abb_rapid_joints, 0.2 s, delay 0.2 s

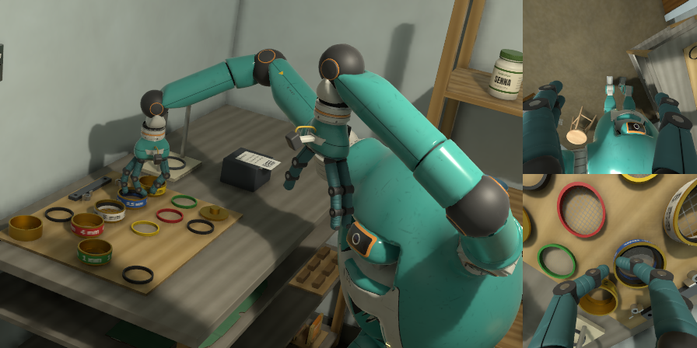R joints 81 119 -92 87 116 -65 -7, 313 -659 854, -5 0 -100, 98 -20 -5, 31, tips 0 -9 145, 12 16 146, -12 61 147. L joints 140 60 -67 90 -57 115 -18, 423 121 1205, 0 0 -100, 0 -100 0, 126, tips 0 75 145, 12 -74 147, -12 -74 147. Torso joints 411. Base. Camera 1266 1095 1774, -55 -74 -39, -83 54 15
T_ROB_R: MoveAbsJ [80.9,119.3,-91.6,87.4,115.5,-65.0,-7.3], vmax, fine, tool0;
T_ROB_R: g_MoveTo 31.2;
T_ROB_R: Set_thumb [0.0,-9.4,145.5];
T_ROB_R: Set_index [11.5,16.5,146.3];
T_ROB_R: Set_middle [-11.5,61.2,146.9];
T_ROB_L: MoveAbsJ [140.1,60.0,-66.6,90.0,-56.9,115.0,-18.3], vmax, fine, tool0;
T_ROB_L: g_MoveTo 126.1;
T_ROB_L: Set_thumb [0.0,75.1,145.4];
T_ROB_L: Set_index [11.5,-74.0,146.6];
T_ROB_L: Set_middle [-11.5,-74.0,146.6];
Set_torso [410.6];
Set_base [0.0,0.0,0.0];

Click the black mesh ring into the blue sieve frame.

T_ROB_R: MoveAbsJ [80.7,119.1,-91.9,87.4,115.6,-64.5,-7.4], vmax, fine, tool0;
T_ROB_R: g_MoveTo 33.5;
T_ROB_R: Set_thumb [0.0,-8.7,145.4];
T_ROB_R: Set_index [11.5,16.1,146.3];
T_ROB_R: Set_middle [-11.5,67.2,146.2];
Set_base [0.0,0.1,0.0];
